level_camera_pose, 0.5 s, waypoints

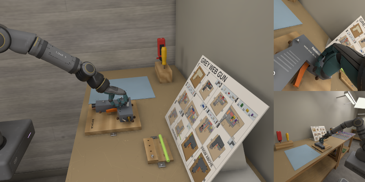R -97 485 890, 9 100 1, 99 -9 10, 0, tips 15 29 91, 16 46 91, 6 36 60. Base. Camera 535, -2 42 91, 100 6 0
R476621473509600501599491510000t500500500i500500500m500500500 B500500500

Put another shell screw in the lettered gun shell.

R476622472509600501599491510005t500497500i499507501m500500501
